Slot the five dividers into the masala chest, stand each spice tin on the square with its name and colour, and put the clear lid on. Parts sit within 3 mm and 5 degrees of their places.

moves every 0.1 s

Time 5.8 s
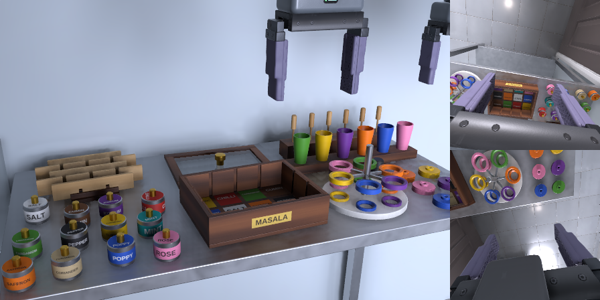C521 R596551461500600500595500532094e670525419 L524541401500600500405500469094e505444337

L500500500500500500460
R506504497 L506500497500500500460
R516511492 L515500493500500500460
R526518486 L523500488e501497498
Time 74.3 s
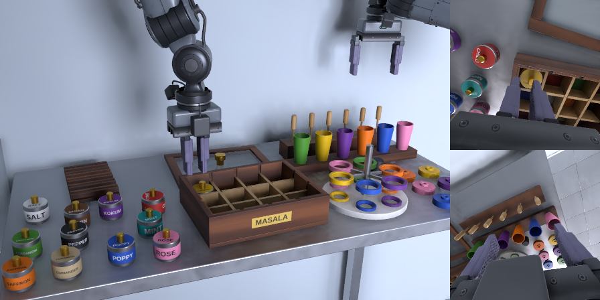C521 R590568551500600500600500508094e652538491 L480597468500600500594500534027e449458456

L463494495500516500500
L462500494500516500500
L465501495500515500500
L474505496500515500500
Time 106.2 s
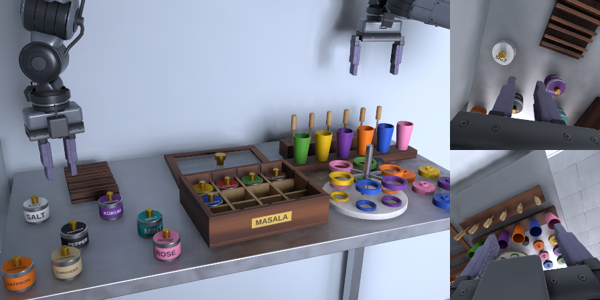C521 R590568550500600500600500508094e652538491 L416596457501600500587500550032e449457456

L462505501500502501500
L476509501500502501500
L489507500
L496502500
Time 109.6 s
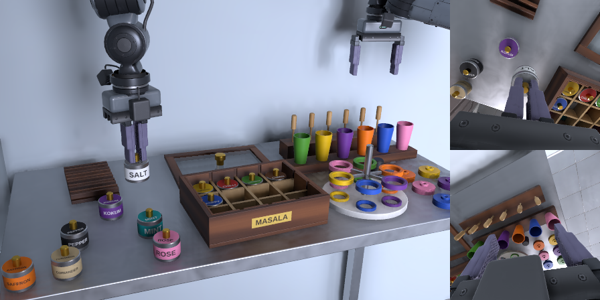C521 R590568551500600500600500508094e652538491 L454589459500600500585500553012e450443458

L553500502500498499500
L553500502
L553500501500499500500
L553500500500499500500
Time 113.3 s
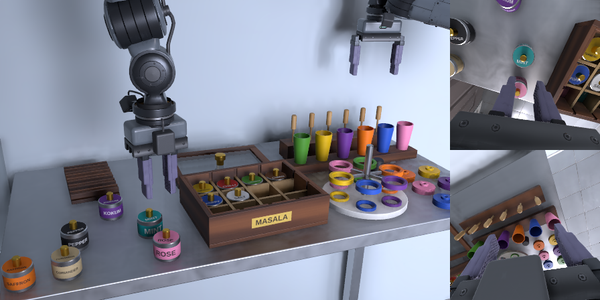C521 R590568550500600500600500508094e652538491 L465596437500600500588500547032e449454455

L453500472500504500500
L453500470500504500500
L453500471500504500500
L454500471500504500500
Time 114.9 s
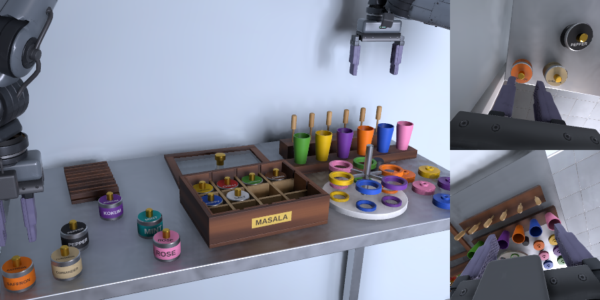C521 R590568550500600500600500508094e652538491 L417601407498600500595502532032e453474444

L494526499499500503500
L497521499
L499512499
L500504500
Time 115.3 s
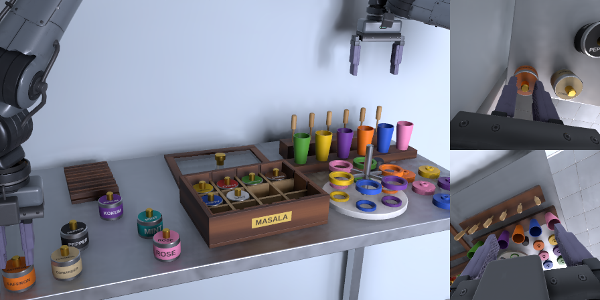C521 R590568550500600500600500508094e652538491 L416610407496600499595505531028e456482441

hold
L500499500500500501472
L500500500
hold
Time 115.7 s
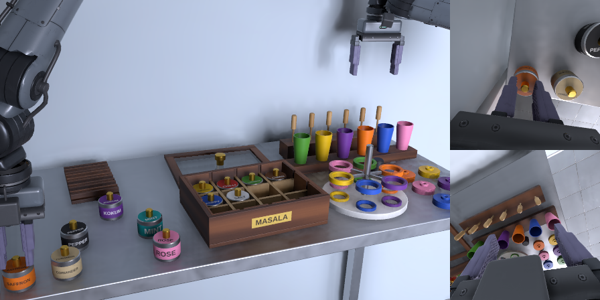C521 R590568551500600500600500508094e652538491 L416610407495600499595505531028e456482441

hold
hold
hold
hold
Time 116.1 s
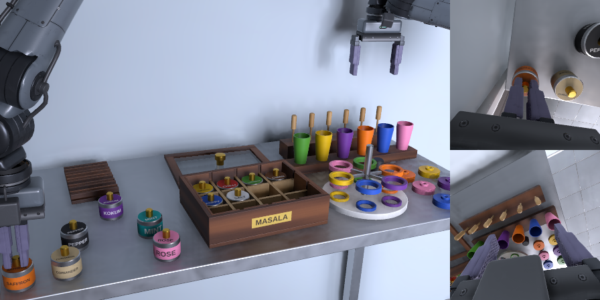C521 R590568551500600500600500508094e652538491 L416610407495600499595505531012e456482441

hold
L500486500
L501471500500500499500
L504458503
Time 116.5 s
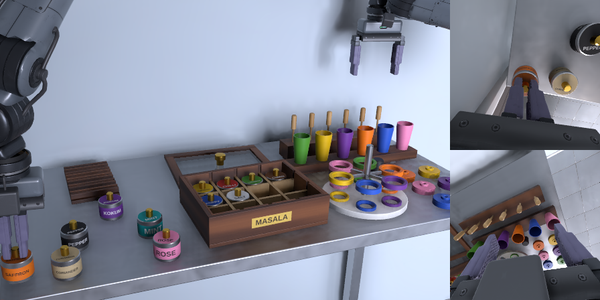C521 R590568551500600500600500508094e652538491 L416603407495600499595505531012e454476443

L513454507
L527465516
L540481523
L547493527500499498500
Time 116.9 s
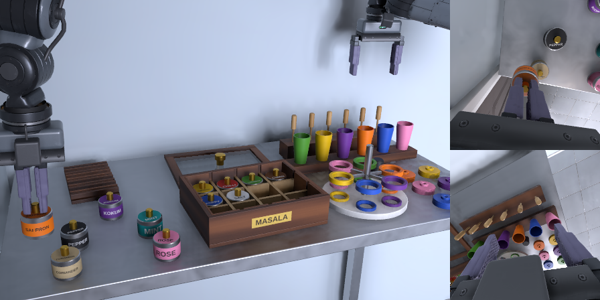C521 R590568550500600500600500508094e652538491 L427589414495600499595505531012e450457453

L548498528
L548500528
L548500528501500499500e501486502
L548500528e501489500
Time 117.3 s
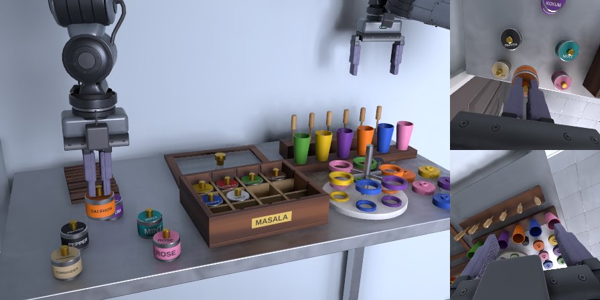C521 R590568551500600500600500508094e652538491 L448588426497600499595504532012e450449457

L548500528e500494503
L548500527500500499500
L548501527
L548501528
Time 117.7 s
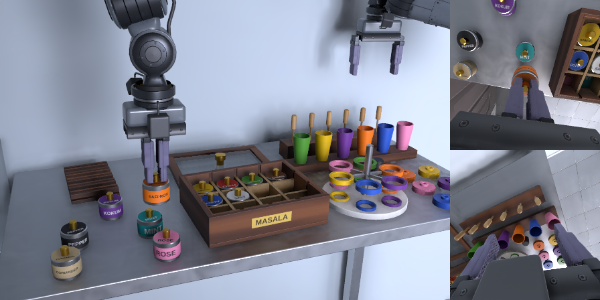C521 R590568550500600500600500508094e652538491 L469588439497600499595503532012e450448457

L548500528500500499500
L548500528500499498500
L548500527
L547500527
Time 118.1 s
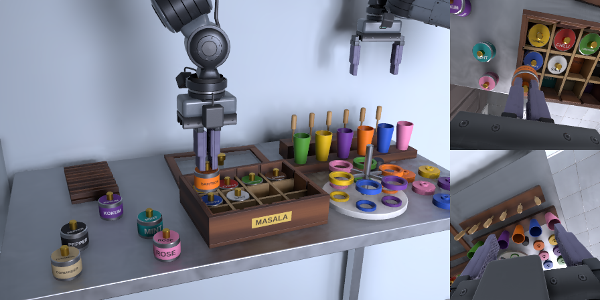C521 R590568551500600500600500508094e652538491 L490588451499600499594501533012e449453456

L547501528
L547505528501500499500
L544509525
L532509518
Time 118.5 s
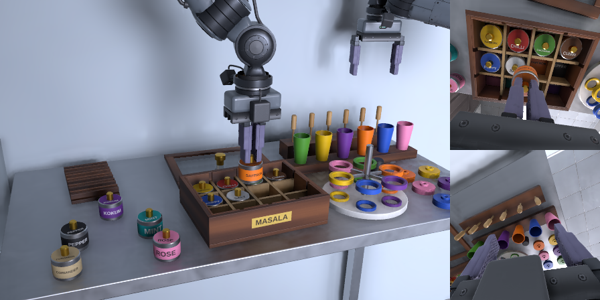C521 R590568551500600500600500508094e652538491 L510590463499600500594500533012e451468454

L518507511
L507503504
hold
L500500500
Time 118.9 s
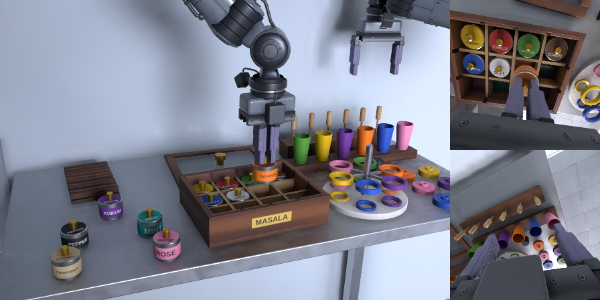C521 R590568551500600500600500508094e652538491 L515592466500600500594500533012e452475454

hold
L500502500
L500514500
L500526499
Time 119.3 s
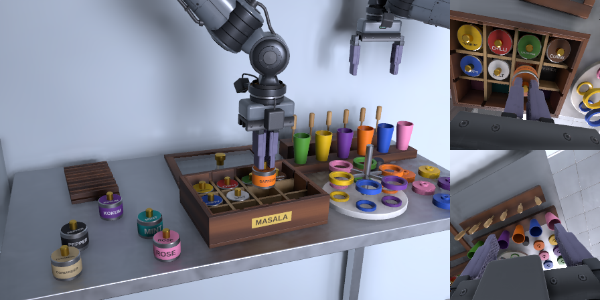C521 R590568551500600500600500508094e652538491 L515597466500600500594500533012e452477454

L501530499500500499500
L500528500
L500519500
L500510500500500500510
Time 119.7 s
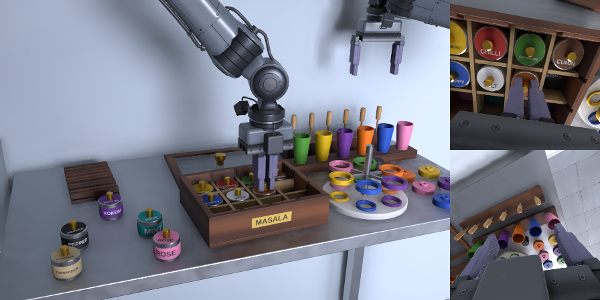C521 R590568550500600500600500508094e652538491 L516606466500600500594500533012e455485452

L499504500500500500507
L499502501
hold
L499502500
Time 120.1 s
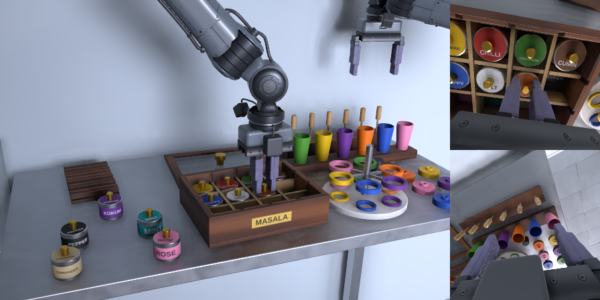C521 R590568551500600500600500508094e652538491 L515608466500600500594500533019e456486452

hold
hold
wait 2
L500487500500499500513
L497475499500498500500
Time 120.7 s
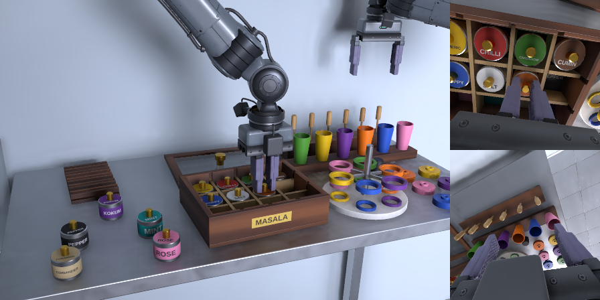C521 R590568550500600500600500508094e652538491 L516606466501600500594499533019e455485452

L483472495500494500500
L469477489500490500500
L459487485500488500500
L454496484500488500500
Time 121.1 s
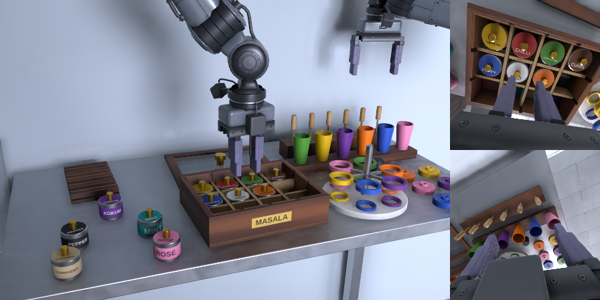C521 R590568551500600500600500508094e652538491 L503596462500600500589500546032e450468454

L453500483500488500500
L452500483500488500500
L452500482500488500500
L451500483500488500500
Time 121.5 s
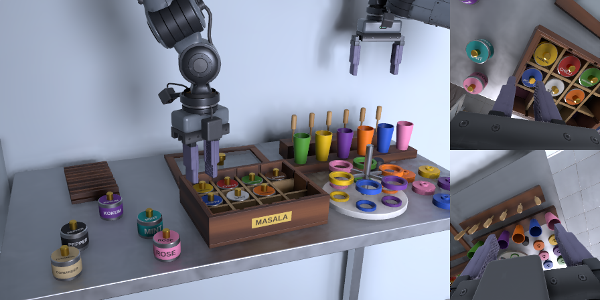C521 R590568551500600500600500508094e652538491 L482596454500600500579500561032e449457456

L452500482500488500500
L452500483500488500500
L452500483500488501500
L452500483500488501500
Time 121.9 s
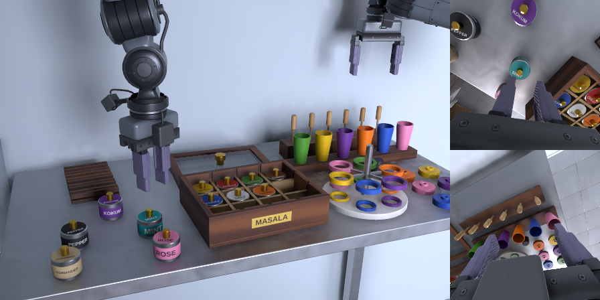C521 R590568551500600500600500508094e652538491 L461596446500600500566500575032e449452457

L452500482500488500500
L452500483500488500500
L453500483500488500500
L456501484500487500500
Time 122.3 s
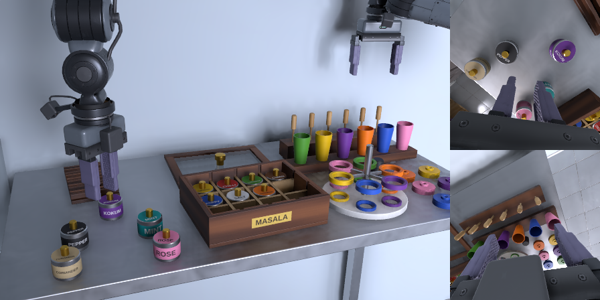C521 R590568551500600500600500508094e652538491 L440596438500600500551499586032e449453456

L467505488500488500500
L479509492499489501500
L491508497500493501500
L497503500
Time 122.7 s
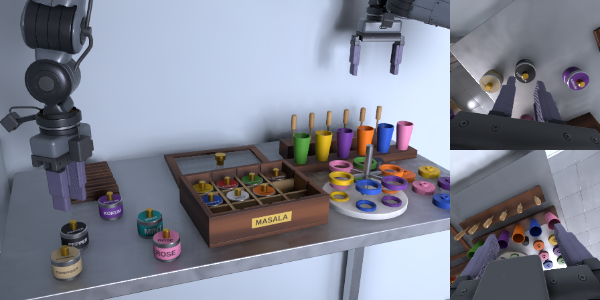C521 R590568550500600500600500508094e652538491 L430599434500600500537500593032e450458454

L499500500500500500500
hold
hold
L501513500500500500496
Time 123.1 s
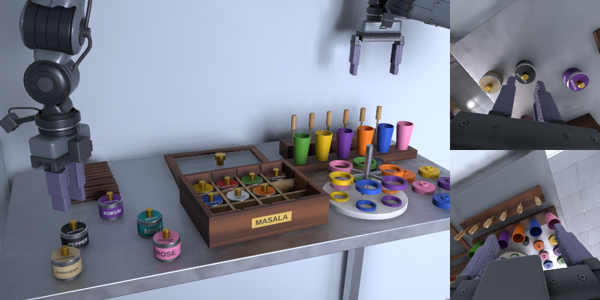C521 R590568551500600500600500508094e652538491 L429599434500600500537500593032e450458454

L501525500
L502527500
L500521500
L499511500
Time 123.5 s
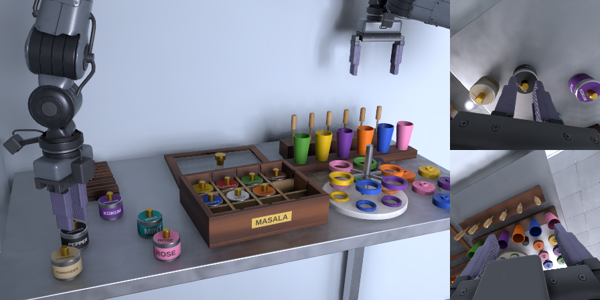C521 R590568551500600500600500508094e652538491 L430609434500600500537500593028e451468451

L500504500
hold
L500500500500500500472
hold
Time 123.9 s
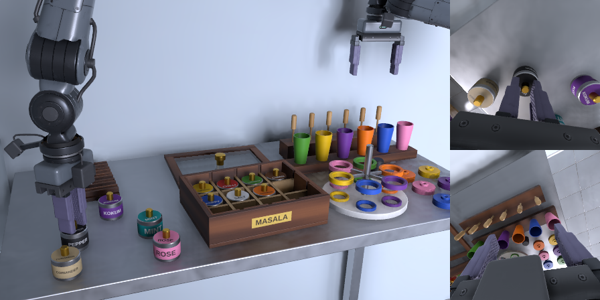C521 R590568551500600500600500508094e652538491 L430610434500600500537500593021e451469451

hold
hold
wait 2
L500487500500501500500
L501473501
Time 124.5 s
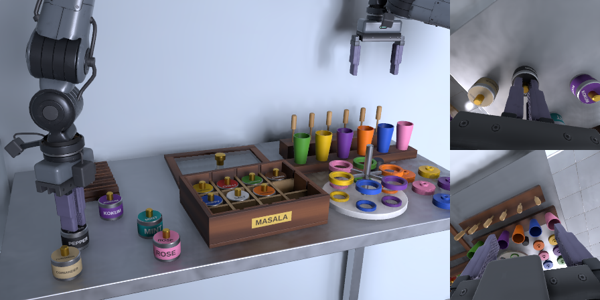C521 R590568550500600500600500508094e652538491 L430608434500600500537500593012e451467451

L503461502500502500500
L510457503500503500500
L524465508500503500500
L538478513500502499500
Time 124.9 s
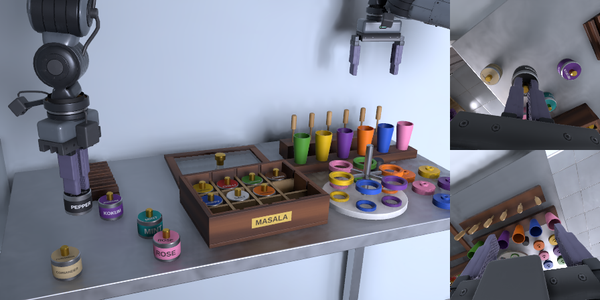C521 R590568550500600500600500508094e652538491 L435591436499600500541500591012e449450457

L546490516500502499500e502481502
L548497518500502500500e501490500
L549500518500503500500
L549500516
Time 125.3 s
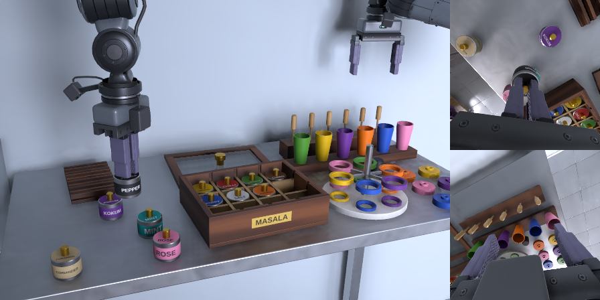C521 R590568550500600500600500508094e652538491 L453588443500600500543500590012e450445458

L549501518500502499500
L548500517500503499500
L548500517500503499500
L548500517500502500500
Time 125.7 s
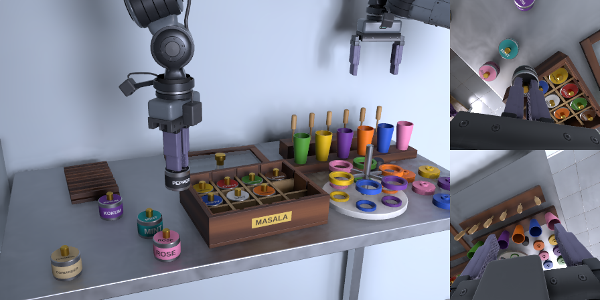C521 R590568550500600500600500508094e652538491 L477589452500600500548500588012e450448458

L548500518500502500500
L548500518500503500500
L548500517500503500500
L549500518500502500500
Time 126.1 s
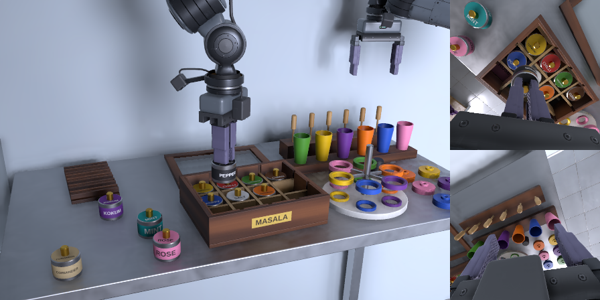C521 R590568551500600500600500508094e652538491 L498589460500600500551500586012e449458456

L549504518500502500500
L548508517500502499500
L547506516500503499500
L543502516500503500500
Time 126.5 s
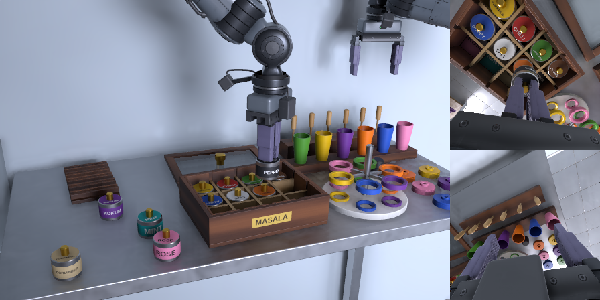C521 R590568550500600500600500508094e652538491 L519591468501600500554500584012e452477454

L531503511500502500500
L517506506500501500500
hold
L501501500
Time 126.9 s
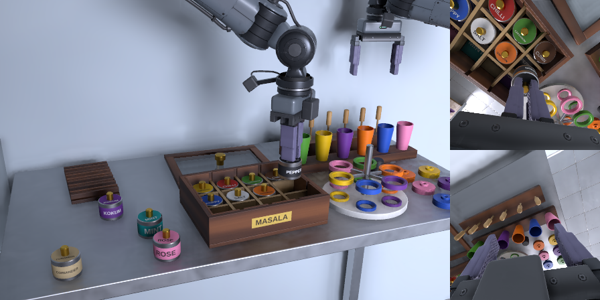C521 R590568551500600500600500508094e652538491 L529593471500600500556500583012e456488455

L500500500
hold
L500502500
L499514500500501500500
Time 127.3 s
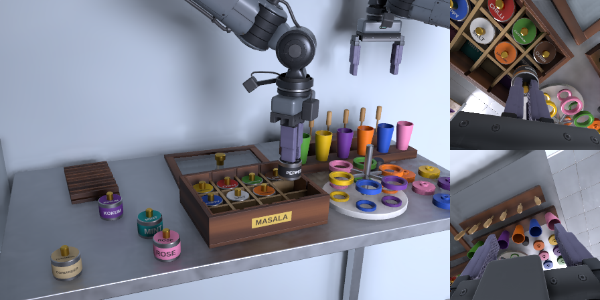C521 R590568551500600500600500508094e652538491 L529594471500600500556500583012e456489454

L500526500
L501530500
L500528500
L499519500
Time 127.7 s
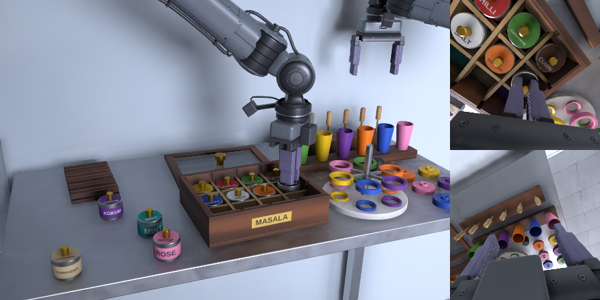C521 R590568550500600500600500508094e652538491 L528606471500600500557500582012e460495453

L500510500500500500510
L500504500500500500507
hold
hold
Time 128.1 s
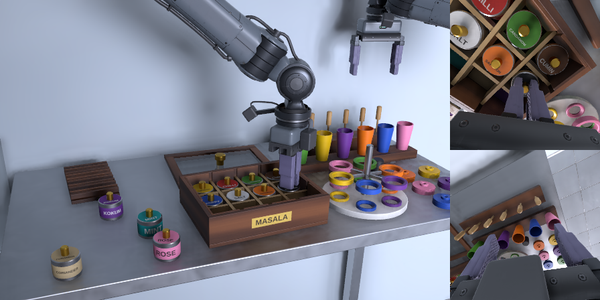C521 R590568551500600500600500508094e652538491 L529608471500600500557500582016e461497453

hold
L500501501
hold
hold
hold
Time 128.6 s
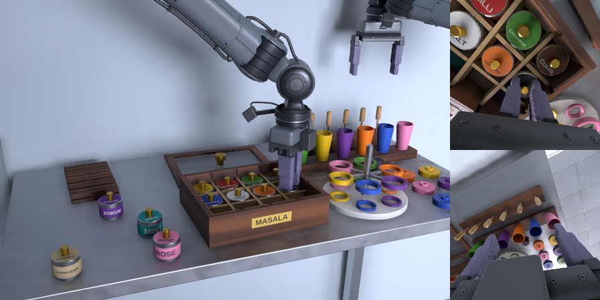C521 R590568550500600500600500508094e652538491 L529608471500600500557500582019e461497453

hold
L500486499500500500513
L497473497
L484472489
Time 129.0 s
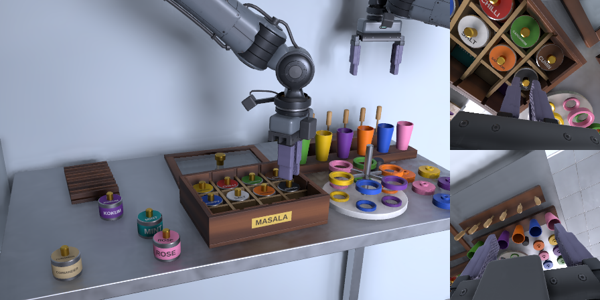C521 R590568551500600500600500508094e652538491 L527601470500600500557500582021e459493453

L472477479500499500500
L463487472
L459496470500499500500
L458500469
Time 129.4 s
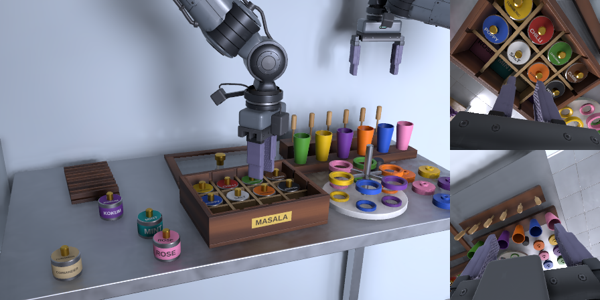C521 R590568551500600500600500508094e652538491 L511596458500600499555500583032e452475452

L457500468500499500500
L457500468
L457500468501499500500
L457500468
